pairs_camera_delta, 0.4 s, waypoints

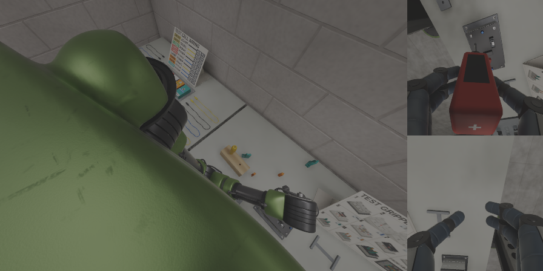R 619 697 450, 0 43 90, -63 70 -34, 30, tips 0 -24 146, 12 23 146, -12 23 146. L 341 322 553, 7 60 80, 96 -27 12, 36, tips 0 27 144, 12 -27 146, -12 -26 146. Base. Camera 889, 0 -43 -90

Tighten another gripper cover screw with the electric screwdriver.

R: position x=+1 y=+1 z=+0 rotation rx=-0.3 ry=-0.3 rz=+0.1 grip=+1 thumb thumb_x=+0 thumb_y=+0 thumb_z=+0 index index_x=+0 index_y=+1 index_z=+0 middle middle_x=+0 middle_y=+1 middle_z=+0 | L: position x=+89 y=+31 z=-23 rotation rx=+0.1 ry=-0.2 rz=+0.1 grip=-14 thumb thumb_x=+0 thumb_y=-23 thumb_z=-8 index index_x=+0 index_y=+20 index_z=-6 middle middle_x=+0 middle_y=+20 middle_z=-7
